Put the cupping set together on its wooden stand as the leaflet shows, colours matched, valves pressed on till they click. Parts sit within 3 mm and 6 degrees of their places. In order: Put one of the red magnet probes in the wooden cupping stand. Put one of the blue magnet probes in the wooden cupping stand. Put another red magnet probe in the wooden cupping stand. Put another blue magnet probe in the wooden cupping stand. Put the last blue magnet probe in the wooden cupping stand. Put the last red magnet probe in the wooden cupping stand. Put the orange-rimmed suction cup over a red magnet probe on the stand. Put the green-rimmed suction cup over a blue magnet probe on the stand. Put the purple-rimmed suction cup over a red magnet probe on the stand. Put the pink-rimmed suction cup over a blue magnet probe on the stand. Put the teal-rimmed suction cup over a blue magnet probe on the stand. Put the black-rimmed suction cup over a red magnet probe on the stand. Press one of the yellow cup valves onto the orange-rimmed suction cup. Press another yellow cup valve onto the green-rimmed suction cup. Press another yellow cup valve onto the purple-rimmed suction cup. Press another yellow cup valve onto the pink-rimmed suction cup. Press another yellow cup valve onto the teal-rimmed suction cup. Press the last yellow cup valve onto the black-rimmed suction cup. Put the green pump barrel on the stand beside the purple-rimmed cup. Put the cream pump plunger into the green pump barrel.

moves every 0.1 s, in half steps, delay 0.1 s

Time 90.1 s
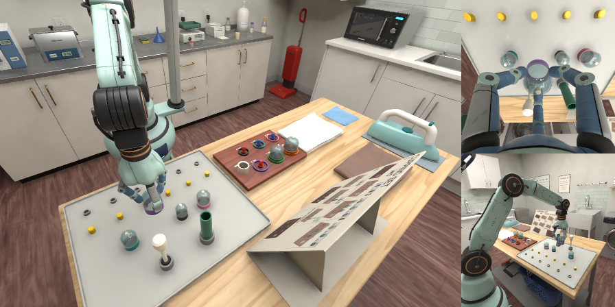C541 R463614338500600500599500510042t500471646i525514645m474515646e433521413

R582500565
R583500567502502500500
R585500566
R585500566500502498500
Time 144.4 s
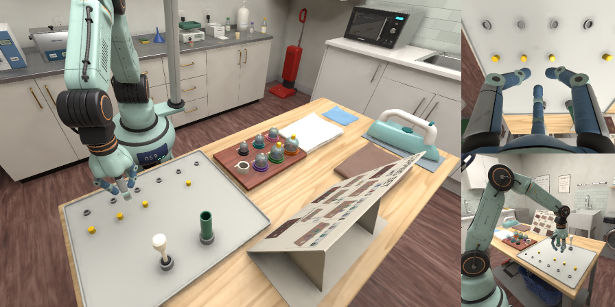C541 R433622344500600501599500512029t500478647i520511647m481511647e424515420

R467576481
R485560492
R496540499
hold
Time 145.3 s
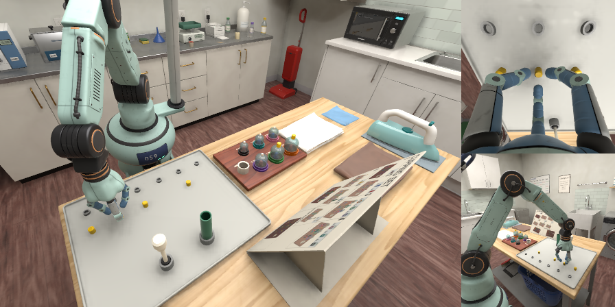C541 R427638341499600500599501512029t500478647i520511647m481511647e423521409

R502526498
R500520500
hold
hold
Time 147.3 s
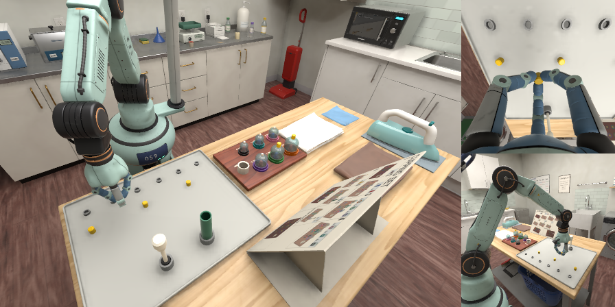C541 R433624344499600500599501512009t500488645i511506645m489507645e423517416

R585452544
R594470549
R598484550
R598494550
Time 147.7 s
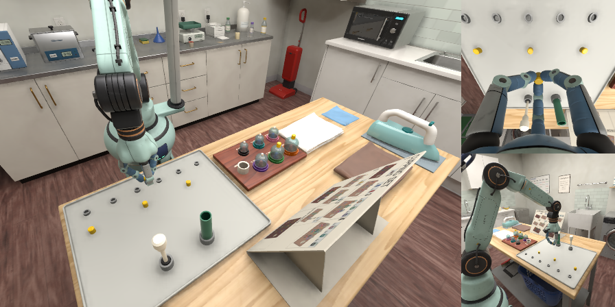C541 R452614353499600500599501512009t500488645i511506645m489507645e426513426

R598498550
R598500550
R598502550
R600502550
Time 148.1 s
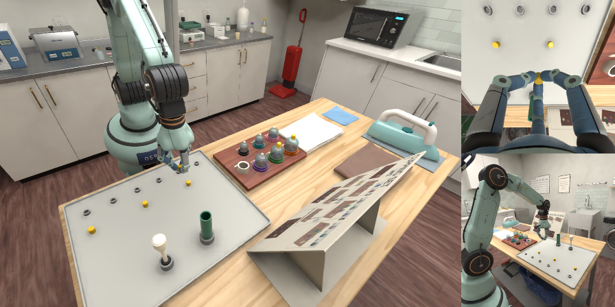C541 R474614364499600500599501512009t500488645i511506645m489507645e430513429

R602502550
R602502550
R598500550
R600500550
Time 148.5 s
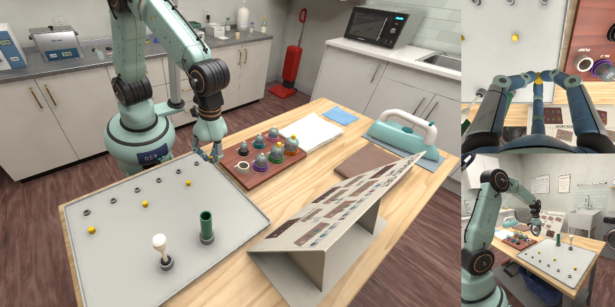C541 R496614375499600500599501512009t500488645i511506645m489507645e437515429

R600500550
R598502550
R600504550
R596508548
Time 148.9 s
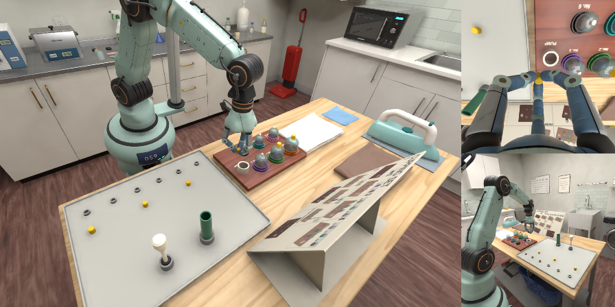C541 R518614386499600500599501512009t500488645i511506645m489507645e448519428

R594514547
R577522539
R548530523
R524526513
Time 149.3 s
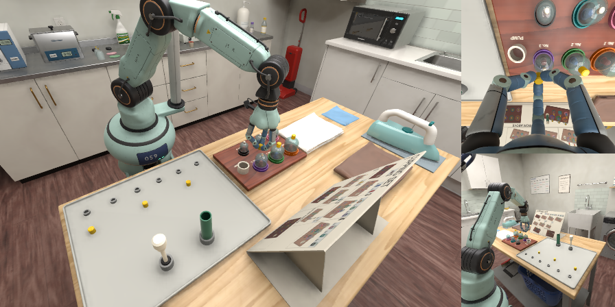C541 R536618395499600500599501512009t500488645i511506645m489507645e460527429

R509512505
hold
hold
R500512498
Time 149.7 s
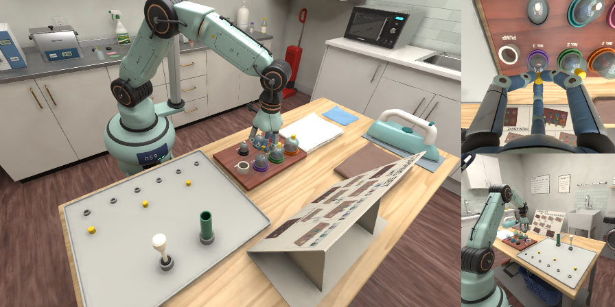C541 R538620396500600500599500512009t500488645i511506645m489507645e463529428

R499526496
R500526498
R500520500
R500518500
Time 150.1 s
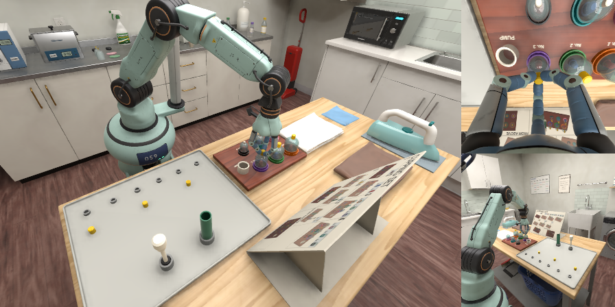C541 R538625395500600500599500512009t500488645i511506645m489507645e464530428

R500518500
hold
hold
R500506500
R500500500
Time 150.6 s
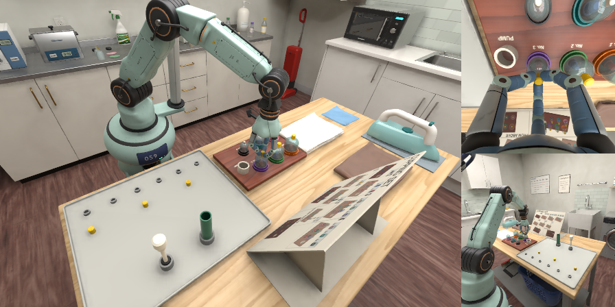C541 R538626395501600500599499512009t500488645i511506645m489506645e464530428

R500500500
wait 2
Rt500510495i486493492m514492492
Rt500499500i499500500m501500500
Rt500498500i502501500m498501500
Rt500496500i503502500m497502500
Rt500490500i508505500m492504500
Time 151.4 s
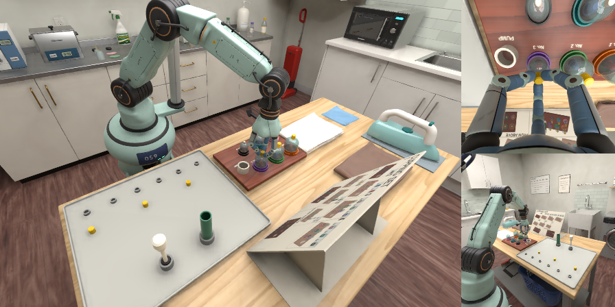C541 R538625395500600500599500512013t500486646i513507646m487508646e464530428

Rt500489501i510506501m490505501
Rt500492501i507504501m493504501
Ri503502501
R498488498
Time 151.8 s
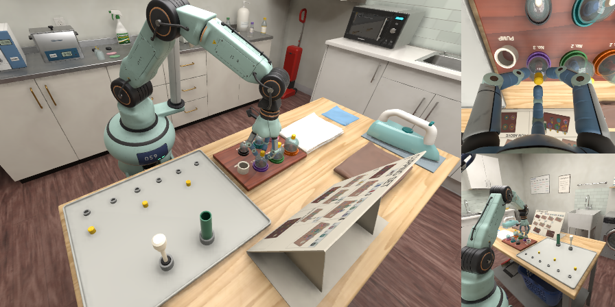C541 R538626395500600500599500512033t500475646i522512646m479512646e464530428

R493468497
R468458491t500503499i497499499m503498499
R432464480t500510497i487493495m512493495
R407476469t500504499i495497498m505497498
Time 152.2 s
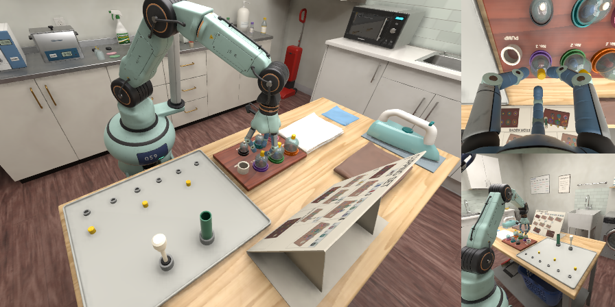C541 R535620395500600500599500512034t500475646i522512646m479512646e460527428

R398488465t500511496i486492494m513492494
R396496465t500496502i505503503m495503503
R396500465
R392504465
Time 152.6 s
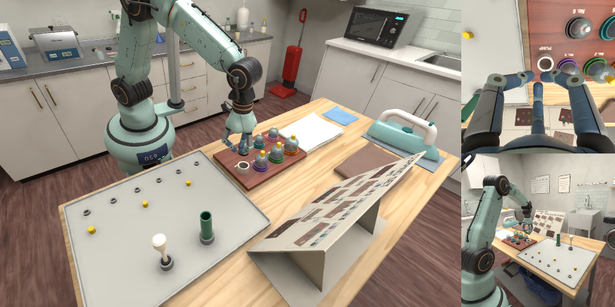C541 R513617388501600500599499512011t500484644i511506643m489506642e446518430

R394508465
R394518465
R400532466
R413550470
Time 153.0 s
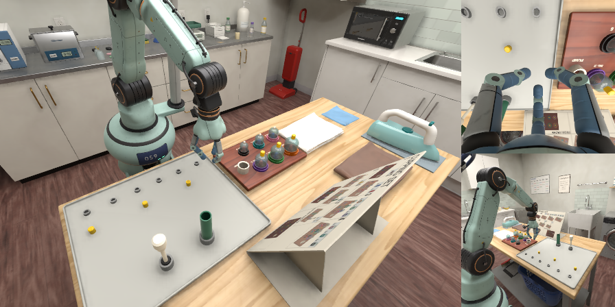C541 R490619380501600500599499512028t500477647i519511647m481511646e435513432

R430568476
R453572485
R475562492
R492540497
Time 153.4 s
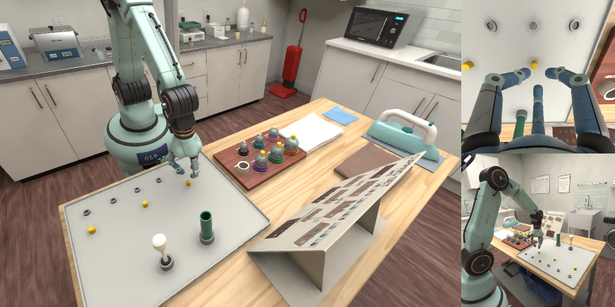C541 R474632375500600501599500512029t500477647i519511647m481511646e433514428

hold
R500504500
hold
hold
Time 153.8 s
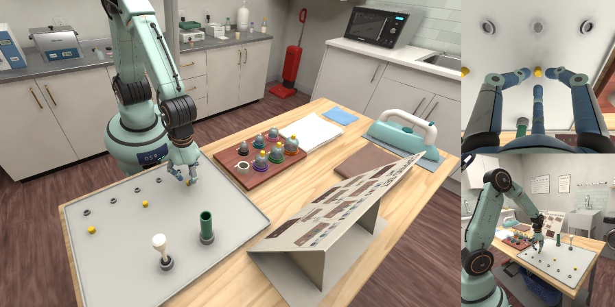C541 R473637375500600500599500513029t500477647i519511647m481511646e435515426

R500512500
R500524500
R500526500
R500520500
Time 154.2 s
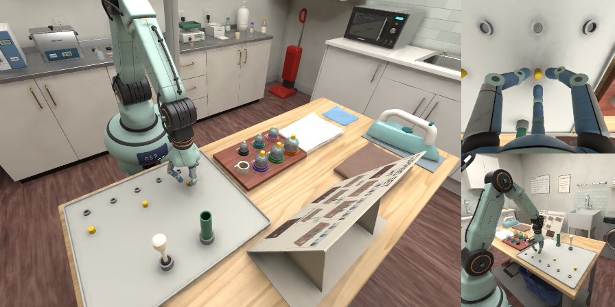C541 R473640375500600500599500513029t500477647i519511647m481511646e436516424

R500512500
hold
hold
Rt500506500i495497500m505497500
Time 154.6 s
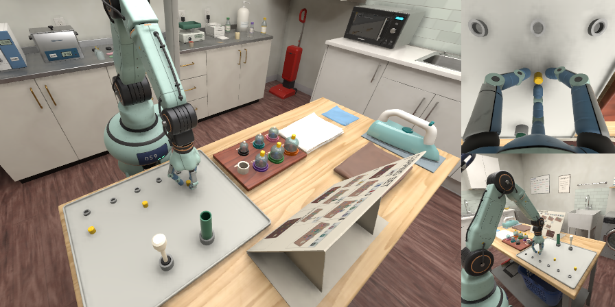C541 R473643375500600500599500512029t500477647i519511647m481511646e437517423

Rt500505499i497498499m503498499
Rt500510496i488493494m512493494
Rt500505500i496498500m504498500
Rt500502502m501499502
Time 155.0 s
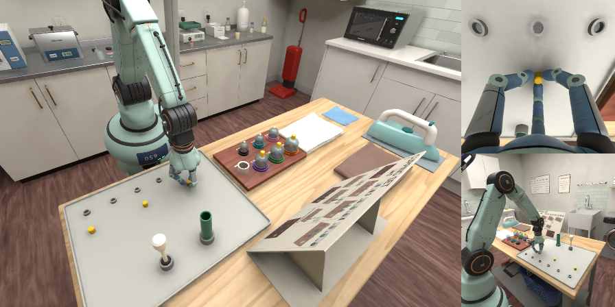C541 R473643375500600500599500512013t500485645i513507644m488507644e437517423

Rt500502499i497498499m503499499
Rt500510493i485491490m515491490
Rt500518487i476486481m524486481
R500496500t500518489
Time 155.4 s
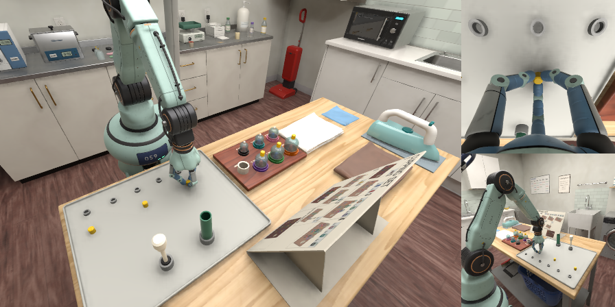C541 R473643375500600500599500512010t500486645i511506644m489506644e437517423

R500480502t500517490i478488484m522488484
R503460504
R511434508500498500500
R523416517
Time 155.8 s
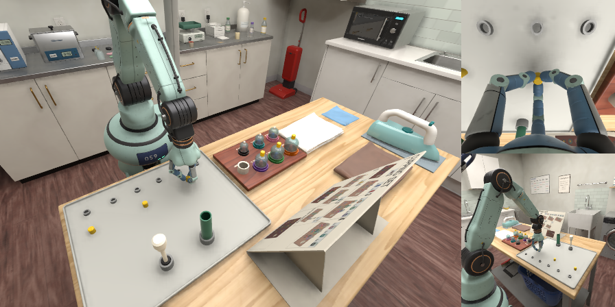C541 R474637375500600500599500513009t500487644i511506644m489507644e435516425

R539416533
R555426546
R567446555
R576462562
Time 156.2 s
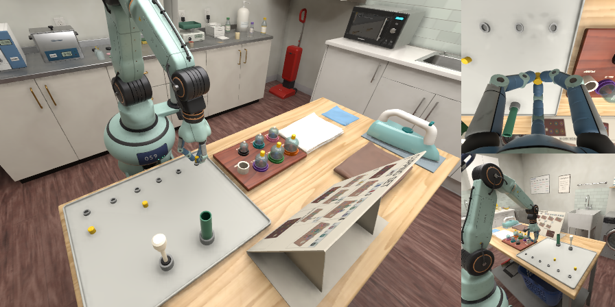C541 R483620383500600499599500513009t500487644i511506644m489507644e431511434

R580478563
R582488565
R583496567
R583500567
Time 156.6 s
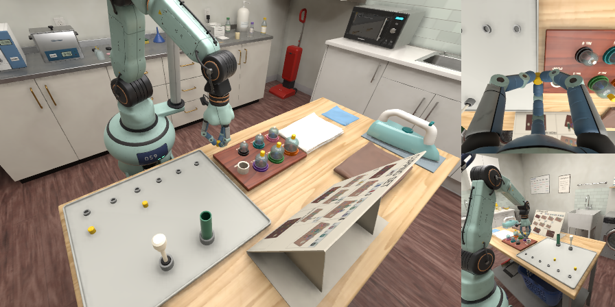C541 R501615397500600499599500513009t500487644i511506644m489507644e434512437

R585502566
R585502566i478489485m521487484
R583502567
R583502567
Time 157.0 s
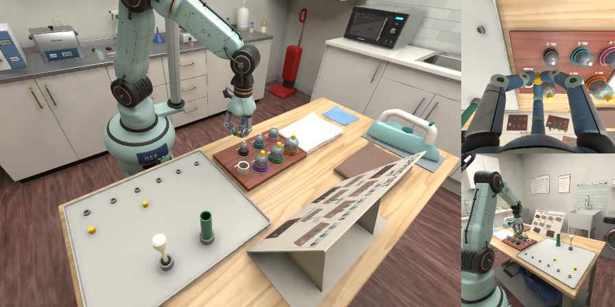C541 R519615411500600500599500513009t500487644i511506644m489506644e444515437

R585500566
R583500567
R585502566
R583504567500500500500
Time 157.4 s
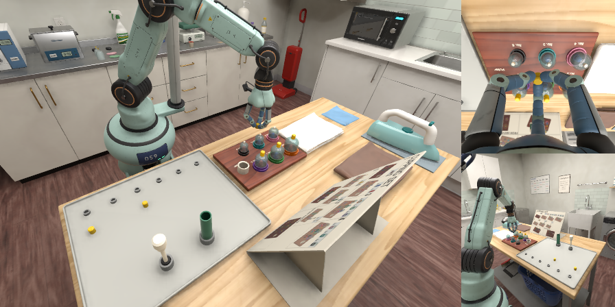C541 R537615426500600500599500513009t500487644i511506644m489506644e456520439

R580510565
R573518558
R553526541
R528528522
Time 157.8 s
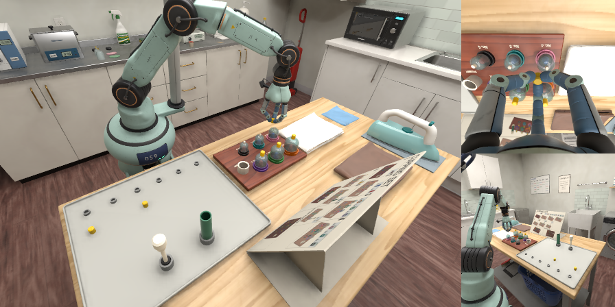C541 R554618439499600499599501513009t500487644i511506644m489506644e470529444

R511516508
R504506501
hold
R500500500
R498502500
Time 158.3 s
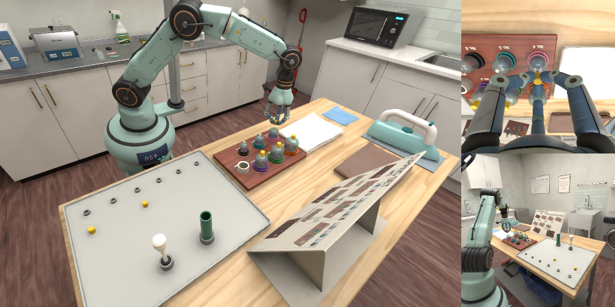C541 R557621441500600500599500513009t500487644i511506644m489506644e474533445

R500510500
R500520498
R500522498
R500518498
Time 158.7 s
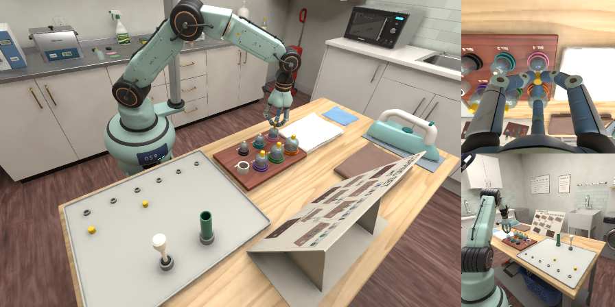C541 R556624441500600500599500513009t500487644i511506644m489506644e474533445

R500516500
R500516500
R500514500
R500518500
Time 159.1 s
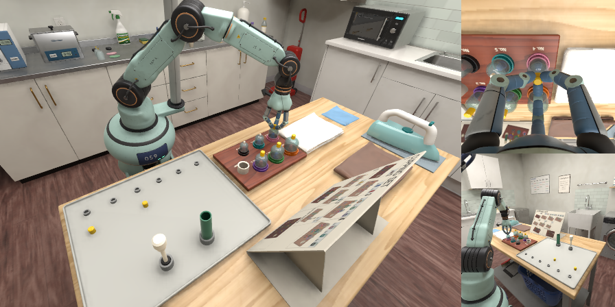C541 R557627440500600500599500513009t500487644i511506644m489506644e475534445

hold
hold
R500508500
R500500500
R500500500
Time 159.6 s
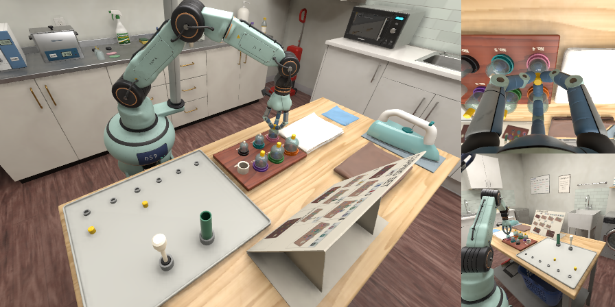C541 R557627440500600500599500513009t500487644i510506643m489506643e475534445

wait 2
Rt500508496i489493494m512493493
Rt500499500i499500500m501500500
Rt500498500i502501500m498501500
Rt500496500i503502500m497502500
Rt500492501i508505501m493504501
